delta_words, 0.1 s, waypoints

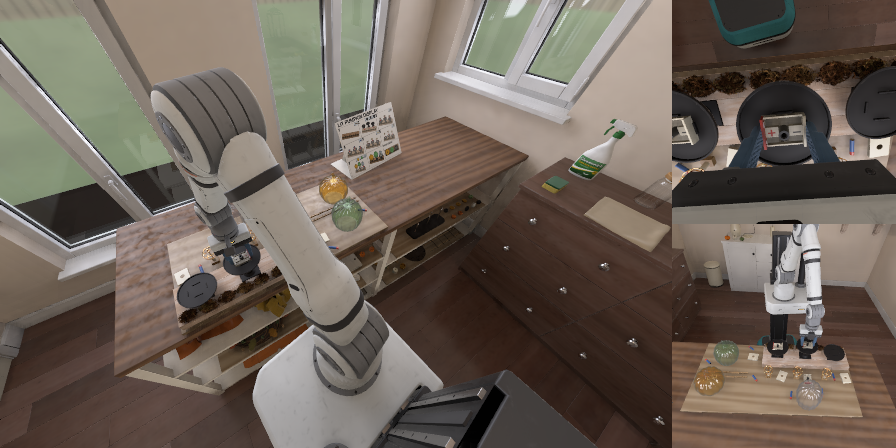R -319 644 415, 0 100 1, -85 0 -52, 53. Base. Head -40 49. Camera 791, 0 76 66, 100 0 0

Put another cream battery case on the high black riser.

R right 0 tipaway 0 open 10 B500500500 E504500
